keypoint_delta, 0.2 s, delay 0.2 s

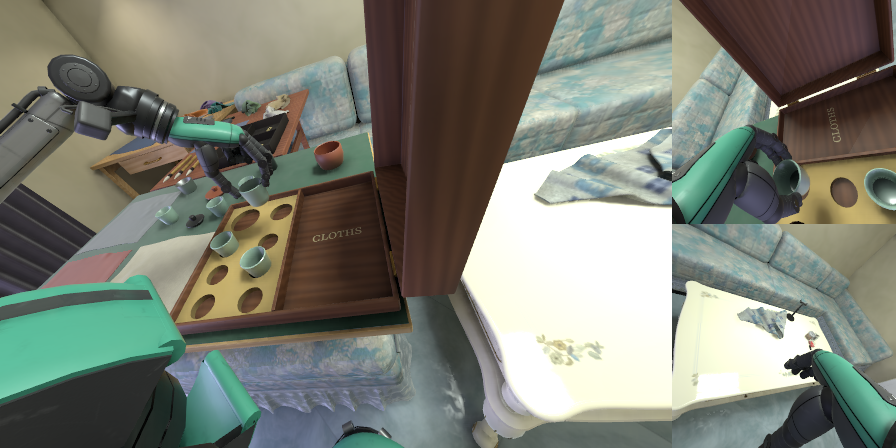R 348 80 -42, 0 100 0, 63 0 77, 96, tips 15 -12 123, 21 106 124, 4 106 125, -13 107 122, -28 104 102. L -215 178 347, -1 100 0, -91 -1 -41, 40, tips 15 -18 124, 24 -72 125, 6 -74 125, -10 -42 56, -22 -42 51. Base. Head 42 25. Camera 1064, -19 66 72, 96 28 0

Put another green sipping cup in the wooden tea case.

R500500500 L495527449513500510491499488t501487498i499507499m500507498r500500500l501501501 B500500500
